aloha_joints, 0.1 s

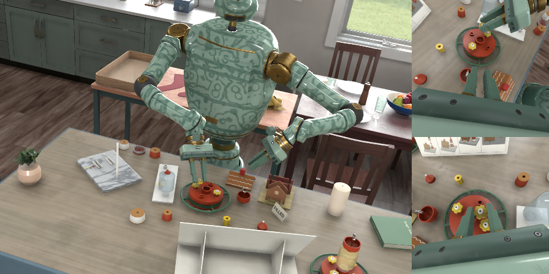R joints 73 0 -87 78 -161 59 27, 545 170 904, 51 51 -69, 71 -70 1, 25. L joints -10 71 10 123 -106 62 -47, 425 311 960, 44 -55 -71, -79 -62 -1, 13. Torso joints 322. Base. Camera 1774 768 1855, -78 -38 -50, -49 87 11
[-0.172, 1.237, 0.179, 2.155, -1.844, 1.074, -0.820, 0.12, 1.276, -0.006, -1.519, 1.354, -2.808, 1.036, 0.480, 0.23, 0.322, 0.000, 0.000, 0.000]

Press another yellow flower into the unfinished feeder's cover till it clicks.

[-0.172, 1.237, 0.179, 2.154, -1.842, 1.074, -0.823, 0.12, 1.271, -0.047, -1.513, 1.278, -2.786, 1.005, 0.457, 0.00, 0.322, 0.000, 0.000, 0.000]
